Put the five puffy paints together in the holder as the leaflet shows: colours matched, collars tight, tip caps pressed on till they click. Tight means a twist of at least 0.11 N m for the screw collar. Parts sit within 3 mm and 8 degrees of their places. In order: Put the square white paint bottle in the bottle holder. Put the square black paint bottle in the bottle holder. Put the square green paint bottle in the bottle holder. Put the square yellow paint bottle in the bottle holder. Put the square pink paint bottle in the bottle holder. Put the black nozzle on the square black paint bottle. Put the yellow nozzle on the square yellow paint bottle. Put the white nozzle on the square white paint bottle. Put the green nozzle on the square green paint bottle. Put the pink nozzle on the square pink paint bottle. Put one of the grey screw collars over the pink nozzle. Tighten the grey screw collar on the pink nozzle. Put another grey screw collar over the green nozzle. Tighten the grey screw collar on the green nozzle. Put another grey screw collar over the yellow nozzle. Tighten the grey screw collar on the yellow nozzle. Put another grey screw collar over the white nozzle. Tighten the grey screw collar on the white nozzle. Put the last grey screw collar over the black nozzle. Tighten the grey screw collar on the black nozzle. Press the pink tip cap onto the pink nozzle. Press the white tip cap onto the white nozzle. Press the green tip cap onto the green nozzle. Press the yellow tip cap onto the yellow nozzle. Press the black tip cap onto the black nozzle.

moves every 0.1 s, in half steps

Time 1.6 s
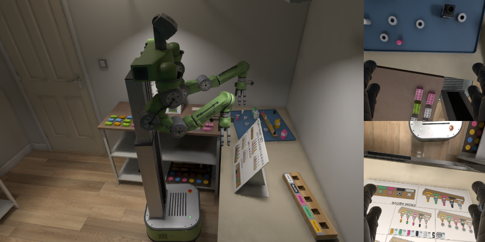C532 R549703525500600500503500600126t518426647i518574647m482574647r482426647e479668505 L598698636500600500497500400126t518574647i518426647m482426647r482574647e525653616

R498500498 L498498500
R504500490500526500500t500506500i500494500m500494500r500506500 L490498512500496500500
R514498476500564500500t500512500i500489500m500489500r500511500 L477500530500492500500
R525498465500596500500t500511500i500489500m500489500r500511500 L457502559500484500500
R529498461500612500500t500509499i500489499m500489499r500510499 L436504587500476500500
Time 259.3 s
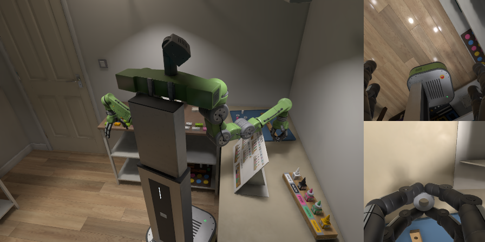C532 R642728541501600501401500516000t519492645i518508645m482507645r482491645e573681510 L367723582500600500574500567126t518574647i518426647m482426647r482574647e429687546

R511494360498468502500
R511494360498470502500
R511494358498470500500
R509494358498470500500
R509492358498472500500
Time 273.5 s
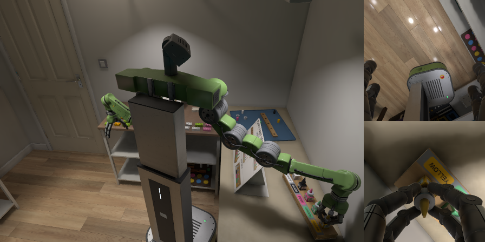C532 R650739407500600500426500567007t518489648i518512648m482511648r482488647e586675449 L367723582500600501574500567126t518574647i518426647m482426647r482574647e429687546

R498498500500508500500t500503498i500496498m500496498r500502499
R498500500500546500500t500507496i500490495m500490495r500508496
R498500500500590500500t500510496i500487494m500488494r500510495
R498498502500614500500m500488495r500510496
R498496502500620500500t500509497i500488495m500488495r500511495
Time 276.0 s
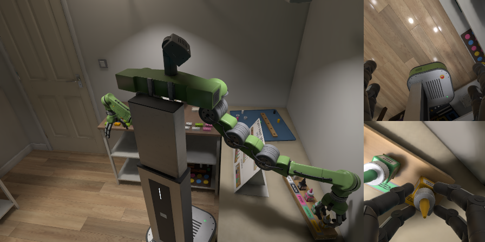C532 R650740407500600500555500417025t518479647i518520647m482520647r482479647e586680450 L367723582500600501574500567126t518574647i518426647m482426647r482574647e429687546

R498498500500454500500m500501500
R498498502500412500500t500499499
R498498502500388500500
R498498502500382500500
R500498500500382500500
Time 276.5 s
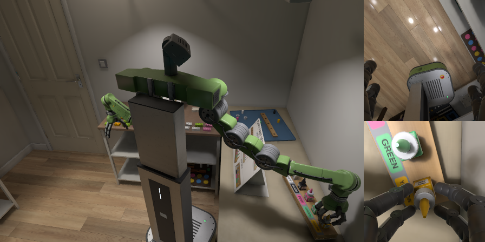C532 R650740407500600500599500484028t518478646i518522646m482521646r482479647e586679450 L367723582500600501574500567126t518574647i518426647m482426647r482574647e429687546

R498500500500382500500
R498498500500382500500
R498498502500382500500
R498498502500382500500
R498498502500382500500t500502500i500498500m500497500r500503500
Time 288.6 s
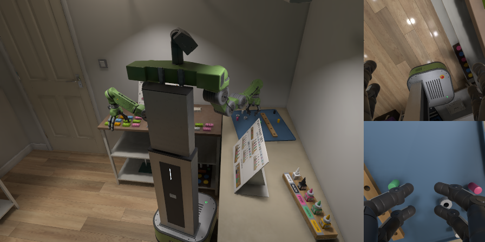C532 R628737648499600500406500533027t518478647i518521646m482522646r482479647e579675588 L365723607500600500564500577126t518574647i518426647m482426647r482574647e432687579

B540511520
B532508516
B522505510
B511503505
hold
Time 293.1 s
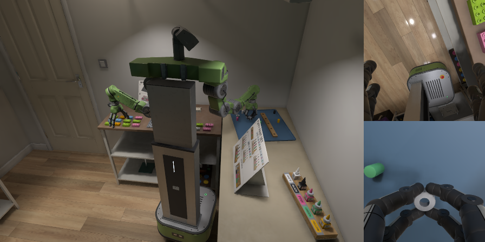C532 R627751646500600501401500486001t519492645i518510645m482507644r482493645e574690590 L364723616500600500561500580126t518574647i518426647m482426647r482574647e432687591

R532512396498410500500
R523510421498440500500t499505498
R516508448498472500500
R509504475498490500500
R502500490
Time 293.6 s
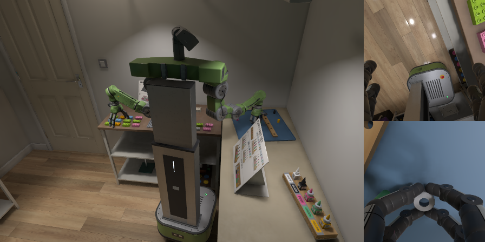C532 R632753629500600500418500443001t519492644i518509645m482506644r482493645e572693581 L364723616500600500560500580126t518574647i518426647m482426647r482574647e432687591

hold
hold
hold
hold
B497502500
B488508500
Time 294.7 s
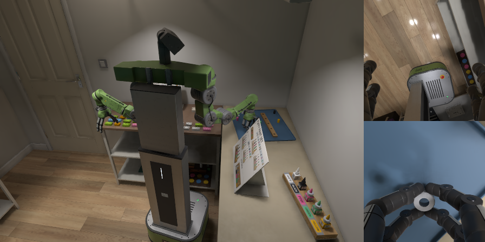C532 R611752612501600500418501443001t519492645i518509645m482506644r482493645e554693566 L342723599500600501560499580126t518574647i518426647m482426647r482574647e413687578

B460526500
B472518500
B486509500
hold
hold
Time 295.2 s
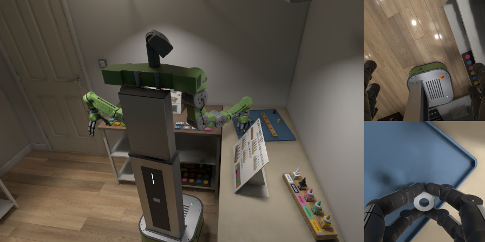C532 R602753606501600500418500443001t519492645i518509645m482506644r482493645e542693558 L333723593500600501561500580126t518574647i518426647m482426647r482574647e402687569

hold
hold
hold
R500472492
R511450486500504500500
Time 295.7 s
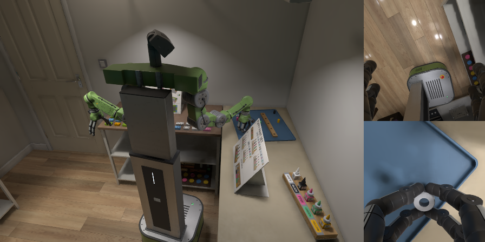C532 R603750606501600500418500443001t519492645i518509645m482506644r482493645e542692558 L333723593500600501560500580126t518574647i518426647m482426647r482574647e402687569

R540436469500508500500
R567434446500510500500
R591444426500504500500
R602460411500496500500
R604472402500486500500
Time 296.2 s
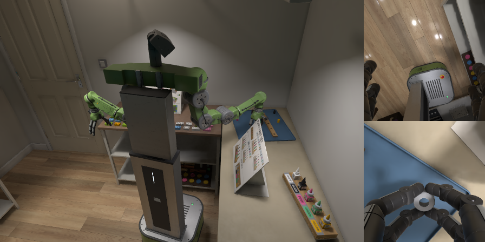C532 R623737589500600500416500445001t519492645i518509645m482506644r482493645e553684555 L334723593500600500561500580126t518574647i518426647m482426647r482574647e402687569

R597476398500480500500
R580478387500476500500
R564480376498474498500
R542480365498474498500
R526478362500476498500
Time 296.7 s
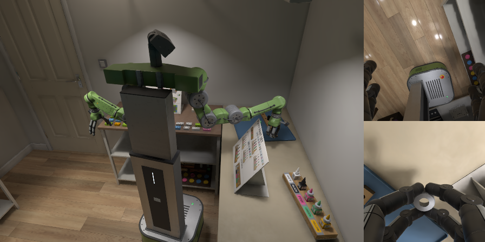C532 R640732558500600500430500428001t519492645i518509645m482506644r482493645e564676544 L334723593500600500561500580126t518574647i518426647m482426647r482574647e402687569

R515478358500476498500
R513478358498476498500
R510480359498476500500
R514480360498476500500
R517480359498474500500
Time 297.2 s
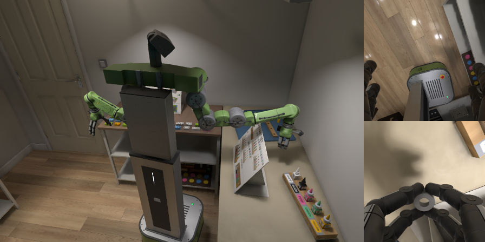C532 R643727522501600501447501415001t519492645i518509645m482506644r482493645e566672528 L334723593500600500561500580126t518574647i518426647m482426647r482574647e402687569

R519480359498476500500
R518480361500480500500
R520482363500488500500
R519488377
R515496401498504498500
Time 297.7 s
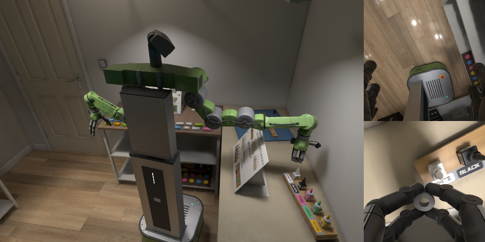C532 R648723488500600501458501409001t519492645i518509645m482506644r482493645e574663511 L334723593500600501560500580126t518574647i518426647m482426647r482574647e402687569

R510508437498506498500
R504518468
R501514492498502500500
Re498526502
Re500522502
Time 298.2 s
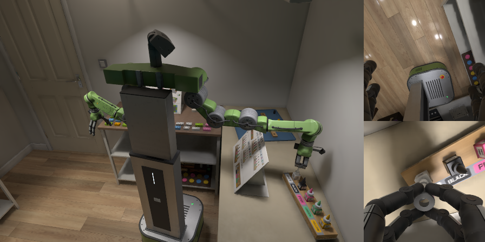C532 R649726481500600501455501411001t519492645i518509645m482506644r482493645e576662506 L334723593500600500561500580126t518574647i518426647m482426647r482574647e402687569

hold
hold
R498492502
R498492502
R498498502
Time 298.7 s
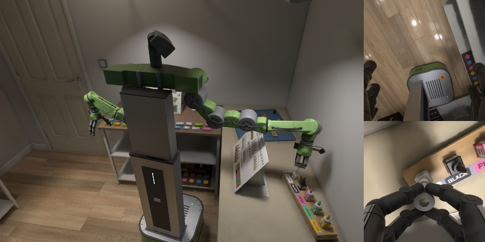C532 R649725481500600501455501411001t519492645i518509645m482506644r482493645e576664507 L334723593500600501561500580126t518574647i518426647m482426647r482574647e402687569

R498506502
hold
hold
R498498500
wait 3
R498498502
R497498504
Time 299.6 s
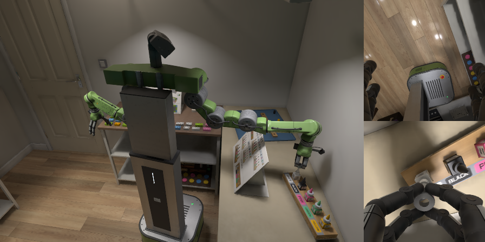C532 R649727482500600501455501411001t519492645i518509645m482506644r482493645e576665507 L334723593500600501561500580126t518574647i518426647m482426647r482574647e402687569

hold
hold
hold
R498492500
R498488500
R498494500
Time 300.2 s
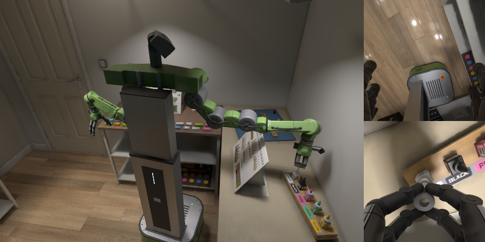C532 R649725482500600501455501411001t519492645i518509645m482506644r482493645e576664507 L334723593500600501561500580126t518574647i518426647m482426647r482574647e402687569

R498506500
hold
hold
R498498502
hold
hold
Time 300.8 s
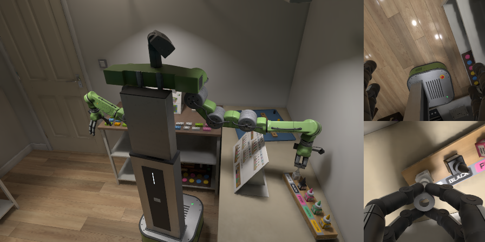C532 R649727482500600501455501411001t519492645i518509645m482506644r482493645e576665507 L334723593500600501561500580126t518574647i518426647m482426647r482574647e402687569

R498492500
R498490500
R498496500
R498504502
R498506502
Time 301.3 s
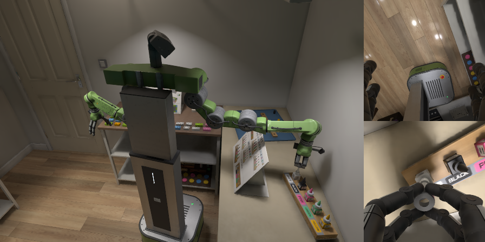C532 R649726482500600501455501411001t519492645i518509645m482506644r482493645e576665507 L334723593500600501561500580126t518574647i518426647m482426647r482574647e402687569

hold
hold
hold
R498492500500502500500
R498488498
R498494498
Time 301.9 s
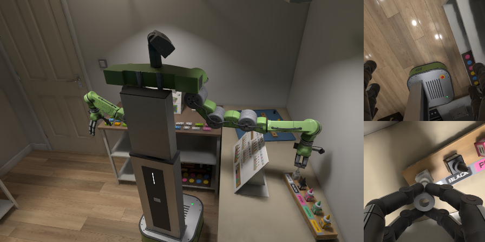C532 R649726482500600501454500411001t519492645i518509645m482506644r482493645e576664507 L334723593500600501561500580126t518574647i518426647m482426647r482574647e402687569

R498504500
R498506502
hold
hold
hold
R498500500e500498500 L498498500e500496500
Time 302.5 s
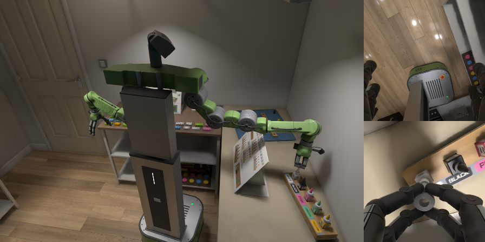C532 R649727482500600501454500411001t519492645i518509645m482506644r482493645e576665507 L334723593500600500561500580126t518574647i518426647m482426647r482574647e402687569

Re500494502 L498490500e502488498
Re500488502 L498480502e502478498
Re500484502 L498474502e502472500
Re500484502 L498476500e500474500
R498498502e500488502 L498482500e502480498
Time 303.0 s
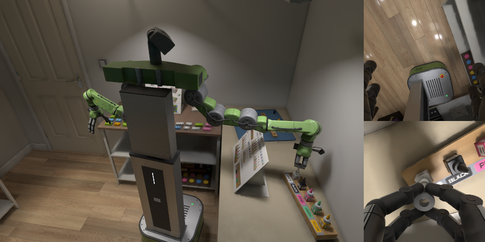C532 R649727482500600501454500411001t519492645i518509645m482506644r482493645e576662507 L334718593500600500561500580126t518574647i518426647m482426647r482574647e402682569

Le500490500
Re500498502 L498498502e500496500
Le500502500
Re500500502 Le500500500
hold
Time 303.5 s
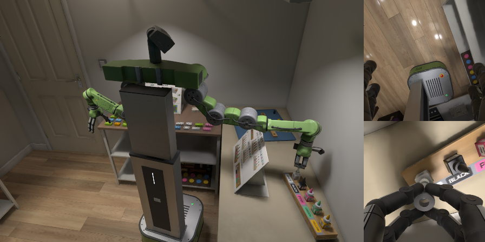C532 R649727482500600501454500411001t519492645i518509645m482506644r482493645e576661507 L334717593500600501561500580126t518574647i518426647m482426647r482574647e402681569

R498498500
R500510498 L498500500
R500522498
R500532498
R498536500498496500500
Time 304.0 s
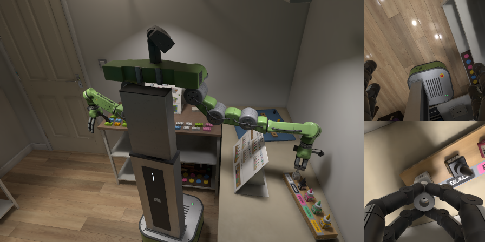C532 R649731481500600501455500411001t519492645i518509645m482506644r482493645e577662507 L334717593500600501561500580126t518574647i518426647m482426647r482574647e402680569

R498532500498474500500
R498526502500446498500
R500518500500430498500e502506498
R498514500500428500500e502506498
R500508500500428500500e502500500
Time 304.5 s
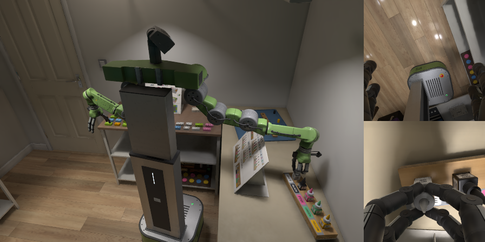C532 R649738481500600500497500400001t519492645i518509645m482506644r482493645e577664506 L334717593500600500561500580126t518574647i518426647m482426647r482574647e402681569

R498506502500430500500e502494500
R498502502500452500500
hold
R498500500500496500500
hold
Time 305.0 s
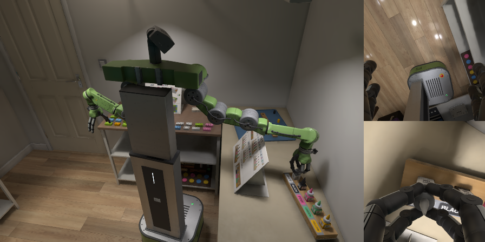C532 R649739481500600500531500405000t519493644i518509645m482506644r482492645e578663506 L334717593500600500561500580126t518574647i518426647m482426647r482574647e402680569

hold
R498500500500548498500
R498500500500598498500
R498500500500622500500
R498500500500624500500
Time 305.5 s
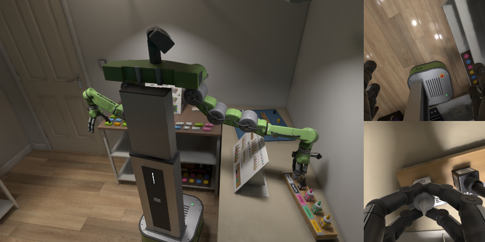C532 R649739481500600500467500406000t519493645i518509645m482506644r482493645e577666506 L334717593500600501561500580126t518574647i518426647m482426647r482574647e402680569

R498500502500622500500
R496500501500624500500
R496500499500624500500
R498500500500624500500
R498500500500624500500
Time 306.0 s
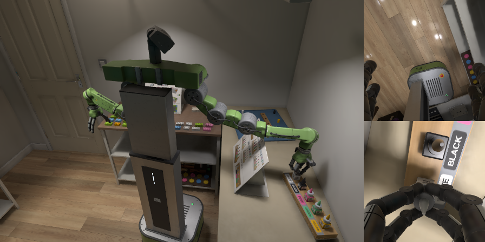C532 R649739481500600500401500486000t519493645i518509645m482506644r482493645e576669507 L334717593500600500561500580126t518574647i518426647m482426647r482574647e402680569

R498500502500624500500
R496500501500624500500
R498500502500624500500
R498500502500624500500
R498500502500624500500
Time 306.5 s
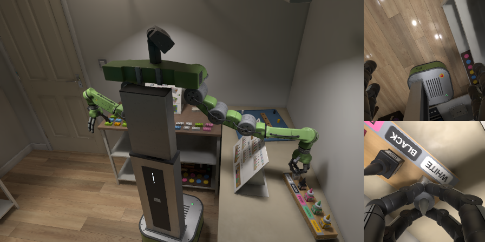C532 R649739482500600500443501582000t519493645i518509645m482506644r482493645e576672507 L334717593500600500561500580126t518574647i518426647m482426647r482574647e402680569

R498500502500624500500
R498500502500624500500
R498500500500622500500
R498500500500622500500
R500500500500624500500
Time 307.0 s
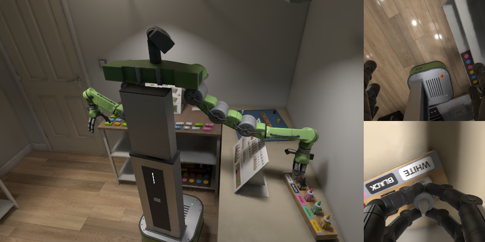C532 R649739482500600499546501589000t519493645i518509645m482506644r482493645e576673507 L334717593500600500561500580126t518574647i518426647m482426647r482574647e402680569

R500500502500624500500
R500500502500624498500
R498500500500624498500
R498500500502624498500
R498500500502624500500
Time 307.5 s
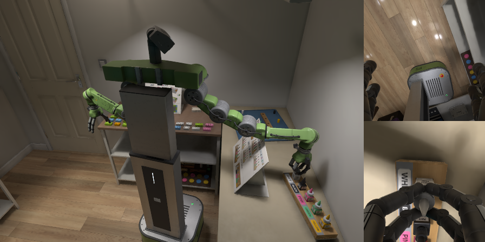C532 R649739482500600500600500499000t519493645i518509645m482506644r482493645e577674507 L334717593500600501561500580126t518574647i518426647m482426647r482574647e402680569

R498500500500624500500
R498500500500616500500r500511495
R500500502500574500500t499501499i500494497m500497498r500506497
R500498502500530500500t499494501i500503500m500506501r500496500
Rt499489502i500510502m500512503r500489502
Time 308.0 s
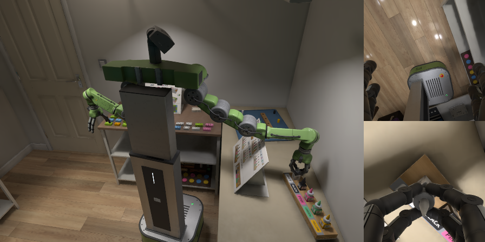C532 R649739482499600500578501438005t519490645i518510645m482508644r482491645e577673507 L334717593500600501561500580126t518574647i518426647m482426647r482574647e402680569

Rt499489502i500511502m500513503r500488502
R498498500t500490502i500511502m500512502r500488502
Rt500496500i500505500m500505500r500494500
R498496500500492500500m500502500r500497500
R498498500500456500500t500499500i500501500m500501500
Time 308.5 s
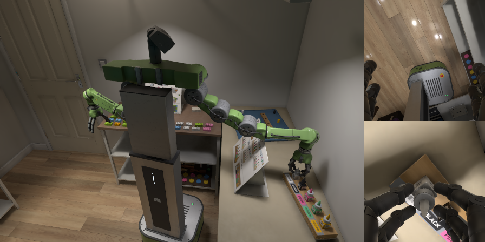C532 R649739482499600500581501442026t518479646i518521646m482521647r482479647e577673507 L334717593500600500561500580126t518574647i518426647m482426647r482574647e402680569

R498498502500414500500
R498498502500390500500
R498498502500384500500
R498498502500384500500
R498496502500384500500
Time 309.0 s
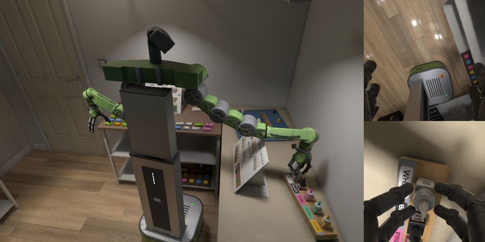C532 R649739482499600500594501534027t518478647i518521647m482521647r482479647e577673507 L334717593500600501561500580126t518574647i518426647m482426647r482574647e402680569

R498496502500386500500
R498498502500386500500
R498498500500386500500
R498498500500384500500
R498498500500384500500
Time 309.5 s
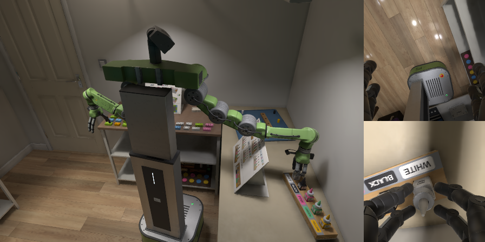C532 R649739482500600500520500598027t518478647i518521647m482521647r482479647e577672507 L334717593500600501561500580126t518574647i518426647m482426647r482574647e402680569

R496498501500384500500
R498496500500386500500
R498496500500386500500
R498498500500386500500
R498498502500384500500t500503500i500497500m500497500r500503500
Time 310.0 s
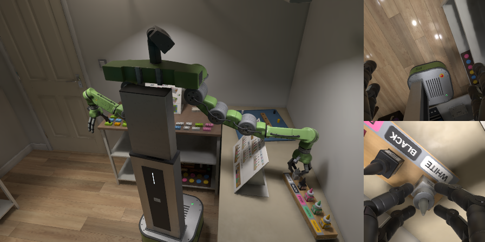C532 R649739482500600500427500569027t518478647i518521647m482521647r482479647e576671507 L334717593500600501561500580126t518574647i518426647m482426647r482574647e402680569

R498498500500384500500t500504499i500495499m500495499r500505499
R498496500500384500500t500503500i500498500m500498500r500502500
R498498500500386500500t500503499i500496499m500495499r500504499
R498496502500386498500t500502500i500498500m500498500r500502500
R498498500500384498500
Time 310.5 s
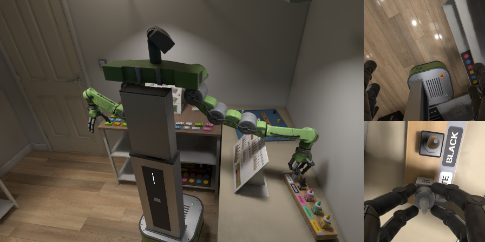C532 R649738482500600500403501474018t518483646i518517646m482516646r482484646e576669507 L334717593500600501561500580126t518574647i518426647m482426647r482574647e402680569

R498498500500392500500t500504499i500494498m500494498r500506498
R498498500500430500500t500504500i500497500m500496500r500503500
R498500502i500497501r500503501
R498502502500496500500t500503501i500498501m500498501r500502501
Rt500504501i500496501m500497501r500503501
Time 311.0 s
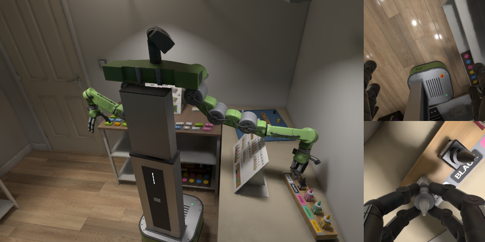C532 R649739482500600500422500437010t518488647i518513647m482512646r482488646e577668507 L334717593500600501561500580126t518574647i518426647m482426647r482574647e402680569

Rt500504500i500495500m500496500r500505500
Rt500501500i500500499m500499500r500505500
Rr500506500
R498500500500508500500i500501499m500501499r500506499
R498498500500546500500t500504499i500493499m500494498r500504498
